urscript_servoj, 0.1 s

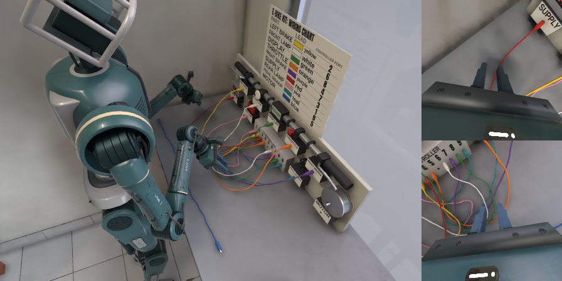R joints 11 16 -50 124 -18 -106 66, 386 -116 96, 57 -24 -78, -37 -93 1, 24. L joints -1 -3 6 121 -20 -89 26, 426 324 84, 45 36 -82, 62 -79 -1, 23. Torso joints 507. Base. Camera 90 -741 908, 26 67 -70, 93 -36 0
servoj([0.1961, 0.2853, -0.8756, 2.1670, -0.3184, -1.8558, 1.1543]) # right
rq_move(200) # right
servoj([-0.0140, -0.0523, 0.1043, 2.1117, -0.3578, -1.5546, 0.4529]) # left
rq_move(202) # left
set_torso([0.507])
set_base([0.000, 0.000, 0.0000])

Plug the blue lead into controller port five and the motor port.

servoj([0.1115, 0.3926, -0.7874, 2.2503, -0.3167, -1.8630, 1.2156]) # right
servoj([-0.0846, -0.0491, 0.0596, 2.1686, -0.4360, -1.5960, 0.6018]) # left
